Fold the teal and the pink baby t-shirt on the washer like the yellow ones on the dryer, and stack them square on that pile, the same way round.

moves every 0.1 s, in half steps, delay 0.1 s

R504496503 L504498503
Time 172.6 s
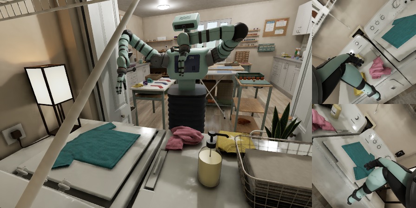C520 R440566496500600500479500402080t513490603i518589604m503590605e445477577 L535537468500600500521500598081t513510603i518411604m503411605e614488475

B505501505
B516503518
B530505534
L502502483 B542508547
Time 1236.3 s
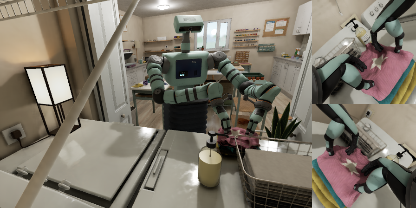C520 R577598407516599494490495401036t513516605i518564605m503564605e502567458 L600597398483598506557505582037t513485605i518436606m504436605e640571483

R500510502 L497510504
R500508502 L498510502
R498508502 L498508502
hold
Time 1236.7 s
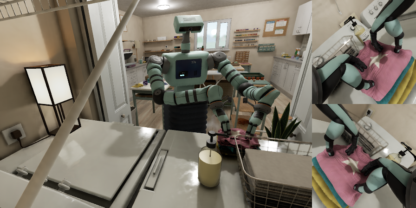C520 R577601407516599494490495401036t513516605i518564605m503564605e502569458 L600601398483598506557505582037t513485605i518436606m504436605e640572483

Rt500499499 L500498502
hold
hold
Rt500499500
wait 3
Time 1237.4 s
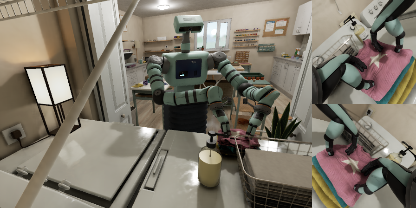C520 R577602407516599494490495401037t513514604i518564605m503564605e502569459 L600601398483598506557505582037t513485605i518436606m504436605e639572483

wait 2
R499502504t500497500i500502500m500502500 L497502504t500501500i500499500m500499501
R499506504t500491500i500508500m500508500 L497506504500500498500t500507500i500493500m500493501
R500506502t500486500i500510500m500510500 L499506504t500512500i500490500m500489500
R500504502t500487500m500509500 L499502504t500512499m500489499
R499502504t500490500m500507500 L499500504t500510499i500494499m500491499
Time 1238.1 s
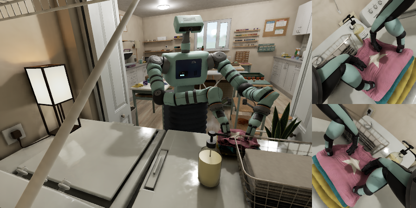C520 R577603407516599494490495401050t513508604i518571605m503570605e502569459 L600603398484599506557504582048t513490605i518430606m504430606e639573484

R499500506t500494499m500505500 L499500504t500507499
R499498506 L501500506i500497500m499496500
R499498506t500499500i500498500m500501500 L501498506t500502500i500498500m499498500
R499498508t500510501i500493500m500496500 L501498506t500499500i500502500
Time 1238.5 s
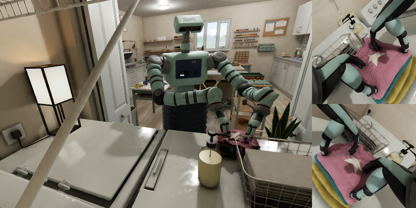C520 R578604407516599494490495401064t513499604i518574605m503576605e502570459 L601603399484599506557504582064t513500604i518424605m504422605e640573484

R499498510t500518501i500489500m500493500 L503498508t500489501i500508500m500504500
R499498510t500520500i500489500m500493500 L505498509t501480500i500513500m500507500
R501498510t500512499m500494499 L505498509t501476499i500515499m500509500
Ri500494500m500493500 Lt501485498i500510499m500508500
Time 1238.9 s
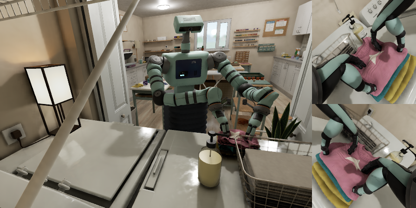C520 R578604409516599494490495401042t513513605i518565605m503571605e502571460 L601603400484599506557504582051t513491605i518431605m503425605e641574485

Ri500495499m500492500 Li500507499m500508500
Lt500499500m500507500
Ri500498500 Lt499502501
Rt500499500m500497500
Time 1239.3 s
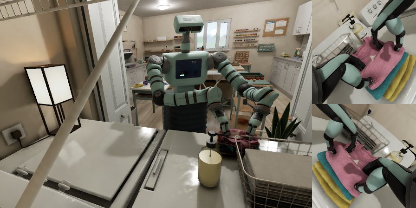C520 R578604410516599494490495401030t513518604i518558605m503563605e502571460 L602604401484599506557504582027t514477603i518441604m503435605e641574486

Lt499502500m500502500
Lt500501500i500501501m500502500
Lt500501500i500500501
Lt500501500
hold
hold
hold
Lt500501500
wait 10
Ri500501500
hold
hold
hold
hold
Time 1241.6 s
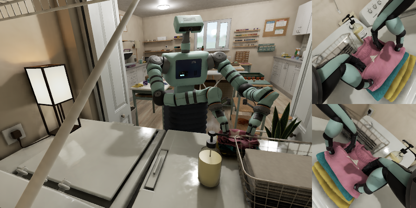C520 R578604410516599494490495401031t513516604i518558605m503561605e502571460 L602604401484599506557504582029t513481604i518442605m503438605e641574486

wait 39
R499494504494500501500 L499494504493500503500
R499490506487500504500 L499490504487500504500
R499490506485500506500 L499490506485500506500
R499490506485500504500 L501490506485500506500
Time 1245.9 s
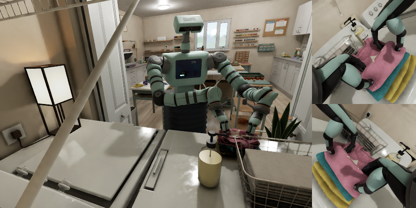C520 R578603410514598488491489401031t513516604i518559605m503561605e502571460 L602603401482598500557511581029t513482604i518442605m503438605e642576487

R499490506485500504500 L501490506485500506500
R499490504485500506500 L499492506485500506500
R501492504485500506500t499500500 L497492504485500506500
R501494506485500506500 L499494506487500504500
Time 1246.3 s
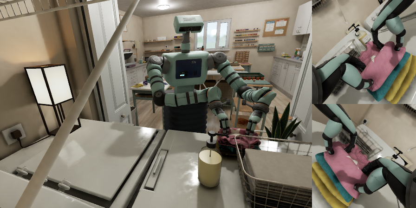C520 R578601410510597477491478403031t513516604i518559605m503561605e502572461 L602601401478597489556522580029t513482604i518442605m503438605e643580492

R499496506487500504500 L501496506487500504500
R497498504492500503500e500494498 L501496506489500505500
R497498504496500501500 L499496506
R499496506 L499496506
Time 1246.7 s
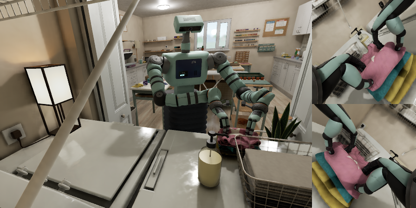C520 R578601410507595469492469405031t513516604i518559605m503561605e503572461 L603601402475595481556531577029t513482604i518442605m503438605e644583496

R499498506 L499498508
R499498506 L501498510
R501498506 L503498510
R501496508 L503496508
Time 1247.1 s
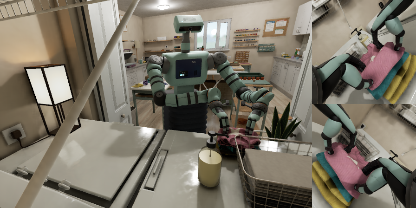C520 R579601411507595469492469405031t512516604i518559605m503561605e503572461 L603601403474595481555531577029t513482604i518442605m503438605e645583497

R499496508 L501496508
R499498506 L501498508
R501498506 L501498508
L501496506
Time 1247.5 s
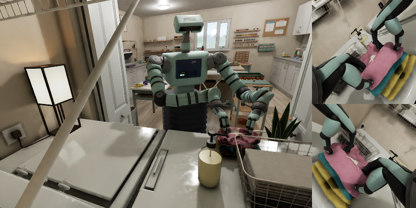C520 R579601412507595469492469405031t512516604i518559605m503561605e503573462 L604601405474595481555531577029t513482604i518442605m503438605e645584498

R499494506 L501494506
R499492506 L501494504
R497488506 L501488504
R497484504 L501482504
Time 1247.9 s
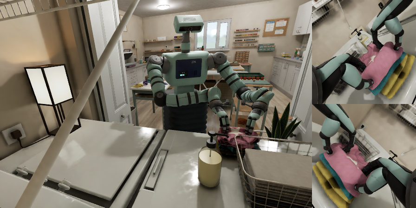C520 R579600413507595469492469405031t512516604i518559605m503561605e504573462 L604600405474595481556531577029t513482604i518442605m503438605e646584499

R497480504 L499478504
R497476504 L497476504
R495474503 L500474502t500506500i500492500m500496500
R495474503t500496500i500508500m500506500 L500474502t500512500i500487500m500490500
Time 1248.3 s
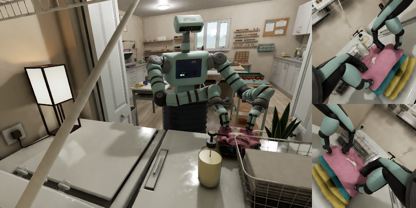C520 R579596414507595469492469405031t512516604i518559605m503560605e504573462 L605596406474595481555531577029t513482604i518441605m503438605e647583499

R495478505500500502500t500490500i500514500m500512500 L500476502t500513501i500485500m500488501
R495480505500498502500t500488500i500514500m500513500e499492492 L500478502500502498500m500491500
R493478505502498502500e495490491 L502480500499502496500t500505500
R489480505502498502500 L502480500499502496500i500499500
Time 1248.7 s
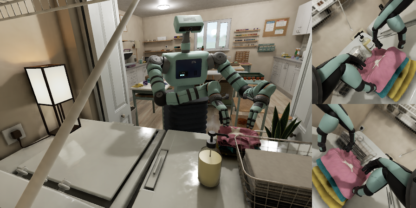C520 R578592414507595469493469405053t512507604i518572605m503572605e504572461 L605592406475595481556530577056t513495605i518426605m503426605e649581497

R487480506502498502500 L504478499501502496500
R485480508502498502500 L504480499
R481478507502498502500 L506480499501502496500
R479480507502496502500 L506478499
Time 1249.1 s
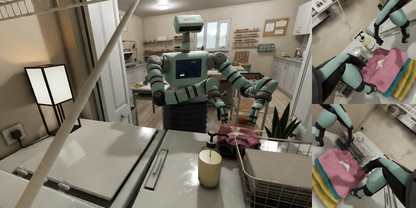C520 R576588415505595471495471404058t512504604i518574605m503574605e502572461 L607588405477596481558529576058t513496604i518425605m503425605e650578495

R478480509501496504500 L508480497499502496500
R477480509504498503500 L509480495
R475480508504498503500 L511478495501502496500
R472480510 L510480497
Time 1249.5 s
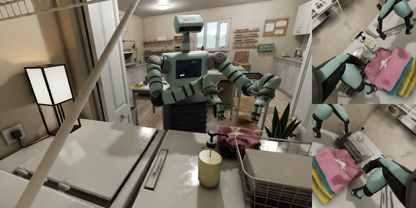C520 R571584417504596473498473404058t512504604i518574605m503574605e499572461 L609584404480596481560527575058t513496604i518425605m503425605e652575494

R470480512502498502500 L511480495501502496500
R468480510501498504500e480498497 L511478494e498490488
R468480510501498504500e478496497 L513480494499500496500
R466480511504498503500 L513480494499502496500
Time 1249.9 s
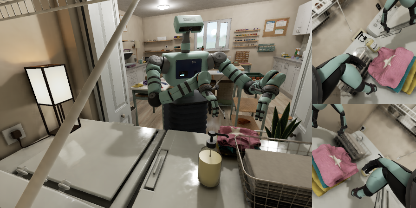C520 R565581419502597474501474403058t512504604i518574605m503574605e495573461 L612580402482597482561525575058t513496604i518425605m503425605e653572491

R464480513504498503500 L515478494
R466482511502498502500 L515480494501502496500
R479488507
hold
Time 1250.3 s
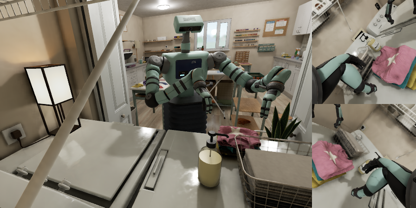C520 R558577421502597476503476403058t512504604i518574605m503574605e490574462 L616577400484597482563524574058t513496604i518425605m503425605e654568489

hold
hold
hold
R512498490498500500500t500505500i500496500m500497500 L488500496498498502500t500496500i500503500m500503500
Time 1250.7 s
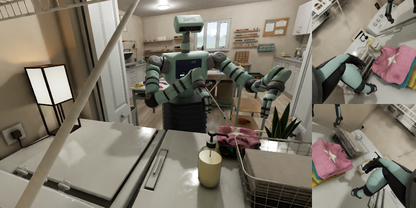C520 R557577421501597476503476403058t512504604i518574605m503574605e490575462 L616577400484597482563524574058t513496604i518425605m503425605e654568489

R524502475496502499500t500507500i500494500m500495500 L477502491497498504500t500494500i500505500m500505500
R526504471494502499500t500507500i500494500m500495500 L473504488497498504500t500494500m500505500
R526504471494502499500t500506500i500495500m500495500 L475504488495498503500t500495500i500505500m500505500
R526506473494502499500t500505500i500495500m500495500 L475504490495498505500t500495500i500505500m500505500
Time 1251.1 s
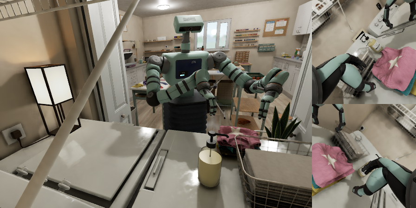C520 R562578415501596473502473404046t512510604i518568605m503570605e493572460 L611578398482596480562526574048t513491604i518430605m503430605e651569488

R524506475494502497500t500504500i500495500m500495500e514478486 L477504491i500505500m500505500
R522504477494502497500t500503500i500495500m500495500 L479506491497498504500t500496500i500505500m500505500
R519506479494502497500t500504500i500495500m500495500 L477506491495498503500t500496500i500505500m500505500
R519506479494502497500i500496500m500495500 L479506491495498503500t500496500i500505500m500505500
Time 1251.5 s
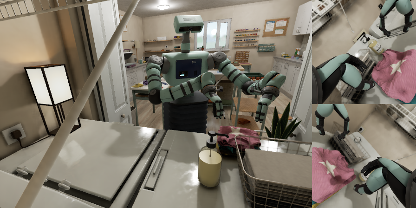C520 R568580409501595469499469405035t513515604i518562605m504564605e496568458 L606580395479595478560530574037t513486604i518436605m503436605e648571487

R517508480494502499500t500504500i500496500m500495500 L481508493495498505500t500496500i500505500m500505500
R515508482494502499500t500503500i500496500m500495500 L483508492t500496500i500505500m500505500
R514508484496502499500t500503500i500496500m500495500 L485508492497498504500t500496500i500505500m500505500
R512508484496502497500t500504500i500496500m500495500 L485508494495498503500t500496500i500505500m500505500
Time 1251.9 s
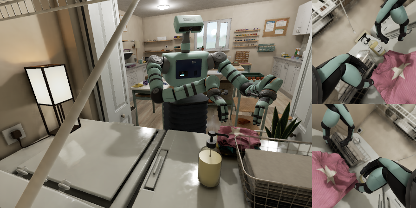C520 R572583404501594466498466406026t513519604i518557605m504557605e500566457 L603582393477594475558534574026t513481604i518442605m503442605e644573486

R508508485494502497500i500496500m500495500 L487508494495498503500t500496500i500505500m500505500
R506510487494502499500t500504500i500496500m500495500 L489508494497498506500t500496500i500506500m500505500
R504510488494502499500t500504500i500495500m500495500 L489510492497498504500t500496500i500506500m500505500
R503508490494502497500t500504500i500495500m500495500 L491510493495498503500t500496500i500506500m500505500
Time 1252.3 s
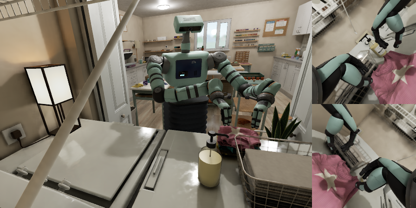C520 R574585400501593462496462407016t513523604i518552605m504551605e502565456 L600585391474593473555538574016t513477604i518449606m503448605e642575487

R501510494496502497500t500504500i500495500m500495500 L493508495t499495500i500506500m500505500
R497512493498502500500t500504500i500495500m500495500 L495510495498500502500t499495500i500506500m500505500
R495512493t500504500i500495500m500495500e499494496 L495510493t500495500i500505499m500505500
R495512493t500504500i500495500m500496500e497492495 L495512493t500495500i500504499m500505500
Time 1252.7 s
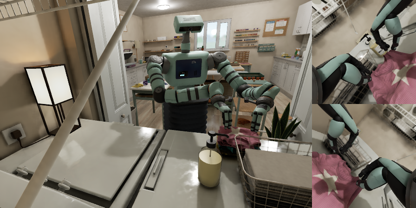C520 R575588398501592460494460408006t513527604i518546606m504545606e503565457 L599588389473592471554540574004t513471605i518456606m503454605e640576486

R495514495t500504500i500496500 L495514495t500495500
R495514495t500504500 L497514495t500495500
R496514497t500504500 L496514497
R496514497t500504500 L496514497t501493497i499505498m500502499
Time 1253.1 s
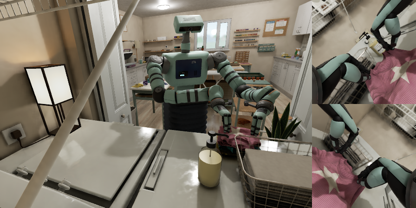C520 R574592396501592460494460408000t513532604i518542606m504542606e502565456 L598592387473592471554540574000t513467605i518458605m503458605e638576486

R496514497t500504500 L496514497t502485494i499511496m500505498
R496514497t500506498i499495498m500498499 L498512498t501492497i499506498m500502499
R496514499t501514494i499489495m500495497 L498512500t501497499i499503499m501500500
R498514502t501507498i499494498m500497499 L498514500t501498500i499502499m500499500
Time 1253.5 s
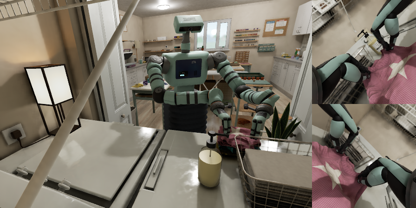C520 R573596395501592460494460408000t512535604i518542605m504541605e502566457 L598595386473592470555540574000t512465604i518459605m503460605e637577486

R498512502t501502499i499498499m500499500 L498514500t501497499
R498512500t501505498i498493497m500497499 L498512502t501495499i500504499m500503500
R498510500t502515493i498487494m501494497 L498510502t502487495i499508496m501505498
R498506500t504524489i498483492m501492496 L498506500t503478490i498514493m501508496
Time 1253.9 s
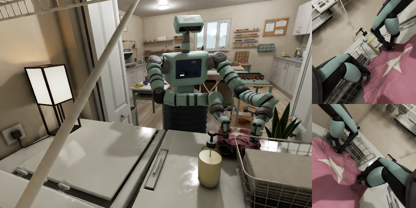C520 R573600395501592460494460408000t511534604i517539604m503540605e502567457 L598599386473592470555540574000t512466605i518459605m503460605e635577486

R498502500 L498502500t504476488i498516492m501508495
R496500497 L496500497t504477489
R495498495 L495498495
R495498493 L495496493m502507496
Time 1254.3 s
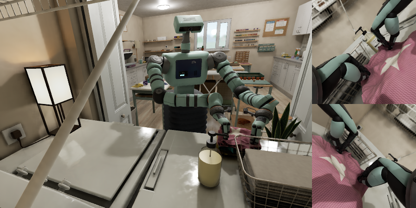C520 R573601394501592460494460408000t510537603i517536603m505540605e502567458 L598600385473592470554540574000t510462603i517461604m502461604e635577485

R495498491m500491495 L495496493
R495498491 L495498493
R495496493 L495498493
R495496495t505521490 L497496495
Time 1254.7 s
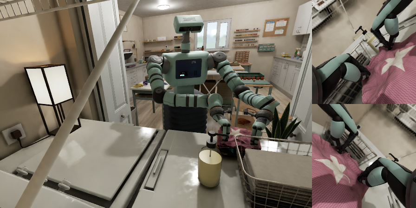C520 R572601392501592460494460408000t510538603i517536603m502539605e502566457 L597601383473592471555540574000t511461603i517461604m504461605e633576484

R496496497 L496494497
R498494500 L498492500
R498490500e501490494 L498490500
R498484502e499488494 L498484502
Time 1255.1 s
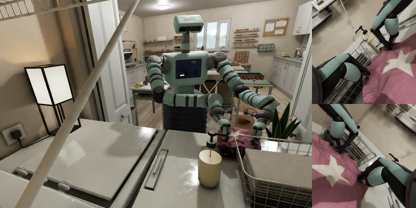C520 R572600391501592460494460408000t510538603i517536603m502539605e502566457 L596600381473592471555540574000t511461603i517461604m504461605e632575482

R498480502 L498478502
R498476502 L500476502
R500476502 L499476504
R499476504 L499474506
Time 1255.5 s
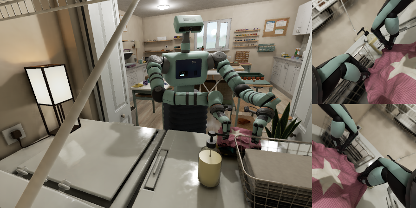C520 R572597391501592460494460408000t510538603i517536603m502539605e502564456 L596596381473592470555540574000t511461603i517461604m504461605e633574482

R501474506 L501474508
R501474510 L501474510t504486494i499509496m500504497
R502472512t503500500i500503501m502502499 L502472512t503488495i499508496m500503497
R502470514 L504470515t502495498i500503499m499500499
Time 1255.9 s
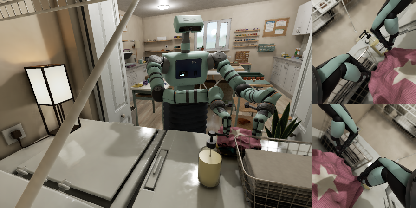C520 R572592392501592460494460408000t510538603i517537604m502539605e501563455 L597591383473592470554540574000t511462603i517460605m504460605e635573482

R504470515t503504499i500499500m501499499 L502470514t501500499i501500500m499499500
R503480510t503508498i499495498 L501480510t501501499i502501500
Rt502502499i500498499m500499499
Rt501500500i501500500m500499500
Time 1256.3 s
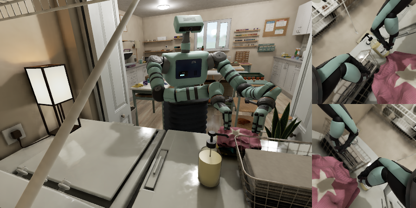C520 R573587394501592460494460408000t510537604i518540605m503542605e502563455 L597587385473592470554540574000t511464603i519459605m503459605e637573483

hold
Rt501501499m500499500
Rt501500499i500501500
hold
Rt501502499
R497496504t501499500i501504501m500502500 L501494504t500502501i500498501m500497502
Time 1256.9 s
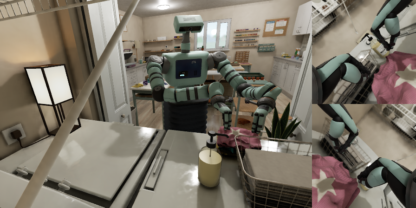C520 R573587394501592460494460408000t511535603i518539605m503542605e502563455 L597587385473592470555540574000t511464603i519459605m503459605e637573483

R495490509t500482503i503520504m499519503e492494497 L505492507t500519504i501482504m499481505
R490486515t500464502i503540502m499538502 L509488507502500498500t500536503i501461502m498461503
R489484519500498502500t501459499i501545499m501541500 L511486510502502498500t501543498i500457498m501461499
R487482520t501469497i499531497 L512486512500502498500t501531496i499469496
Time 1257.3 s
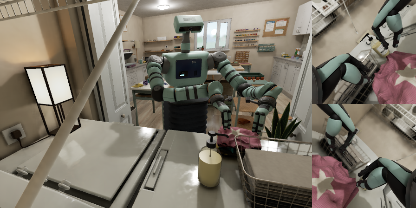C520 R572586395501592460494460408026t510519606i521555608m502560608e500563455 L599586385473592471555539574027t511481607i520442609m502440610e638573483

R485480522500498502500i498519496m501515497 L514484512501502496500i498483495m502485496
R484480524t501494498i498508497 L516484514503502496500t500506498
R484480524500498502500 L516482514503502496500
R482478526t501500500 L518480517t501500500i500497499
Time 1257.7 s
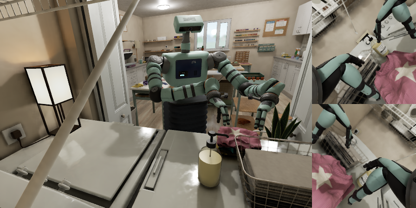C520 R569582400501592460496460408080t511489603i519587605m503589606e497564456 L602583388475593472557537573081t512511603i518413605m503412606e642572484

R480476527500498502500 L518478517503502496500
R478478527e480502501 L518478517503502496500i500498499
R476478527498498502500 L516478518503502496500e510496503
R474478529 L517478521503502496500
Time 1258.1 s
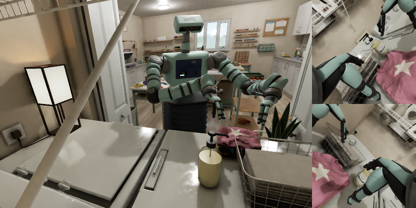C520 R565578405501591460498460409080t512489603i518586605m503590605e493566456 L606579391477594474559535573081t513511603i518412605m503410605e646570485

R473480531498498502500 L517476521503504494500
R474480529498498502500 L515474522
R470480528498498502500 L515474522500500498500
R469482530496498501500 L513476524498498500500
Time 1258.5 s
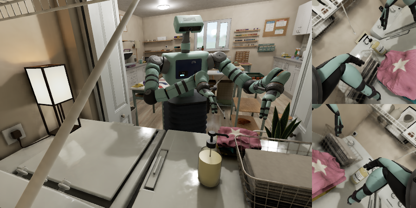C520 R560574411501591458500458409080t512489603i518586605m503590605e489568458 L611575395479595476561532573081t513511603i518415605m503410605e649569487

R470482528 L513476524498496502500
R470482528496500499500 L513476524498496502500
R470482528496498499500e475504508 L513476524498496502500
R470484526496498499500e473500506 L513476524498496502500
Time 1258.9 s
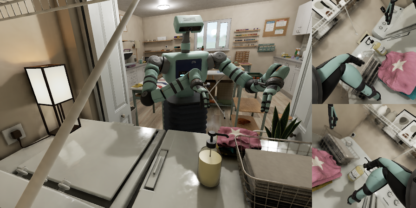C520 R553570417501589455501455411080t512489603i518586605m503590605e484571461 L614570400479594474559533574081t513511603i518415605m503410605e654569490

R470486524 L511476524500496502500
R471486522498500502500 L509478522500496502500
R471486522496498501500 L509478522498496502500
R473488522 L507480521498496502500
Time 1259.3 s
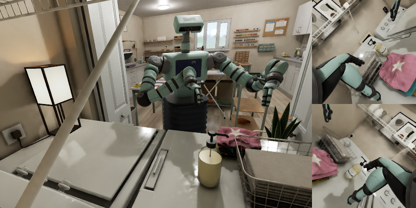C520 R547567422502588453502453412080t512489603i518586605m503590605e478572463 L617565404479594472556535575081t513511603i518415605m503410605e658569493

R475490521498500500500 L507480521
R475492517498500500500 L507480519498498502500
R478492515 L506482517498498502500
R480492515498498502500 L504486515
